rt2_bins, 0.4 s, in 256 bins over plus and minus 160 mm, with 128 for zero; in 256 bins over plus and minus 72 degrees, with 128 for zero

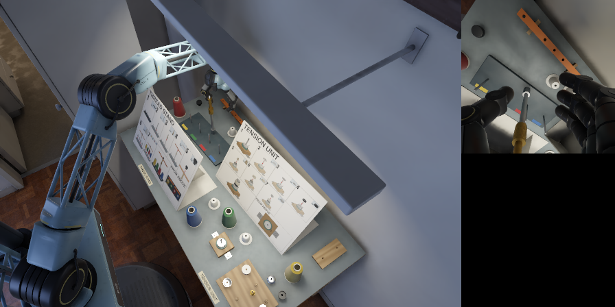R 778 493 983, 2 -3 -100, 75 -66 4, 68, tips 0 -51 176, 30 40 178, 0 41 178, -30 41 178. Base. Camera 419 -375 1982, 23 51 -83, 90 -44 -2

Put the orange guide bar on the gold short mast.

0 139 138 115 126 127 156 158 128 130 128 128 128 128 128 127 128 128 128 128 128 128 128
